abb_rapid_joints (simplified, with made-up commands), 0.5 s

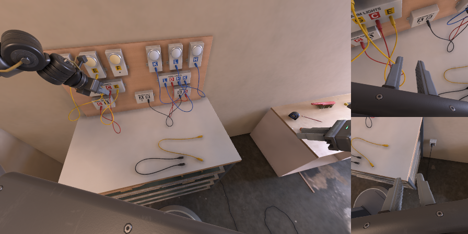R joints 76 82 -72 119 -54 8 81, 487 -389 333, 44 48 -76, 74 -67 1, 25. L joints 99 74 -90 117 -70 -13 123, 531 450 347, 54 -6 -84, -14 -99 -1, 25. Torso joints 875. Base. Head 12 50. Camera 125 17 746, 63 14 -77, 21 -98 0
T_ROB_R: MoveAbsJ [76.1,82.3,-71.8,119.1,-54.4,7.6,81.4], v10, fine, tool0;
T_ROB_R: g_MoveTo 25.4;
T_ROB_L: MoveAbsJ [99.1,74.4,-90.0,117.4,-70.1,-13.0,122.9], v10, fine, tool0;
T_ROB_L: g_MoveTo 24.5;
Set_torso [874.9];
Set_base [0.0,0.0,0.0];
Set_head [12.3,50.1];

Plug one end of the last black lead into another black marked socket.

T_ROB_R: MoveAbsJ [76.2,82.2,-71.7,118.9,-54.6,7.8,81.4], v10, fine, tool0;
T_ROB_L: MoveAbsJ [88.9,67.0,-96.2,126.5,-57.1,-20.2,116.2], v300, fine, tool0;
Set_torso [873.6];
Set_base [0.1,0.0,0.0];
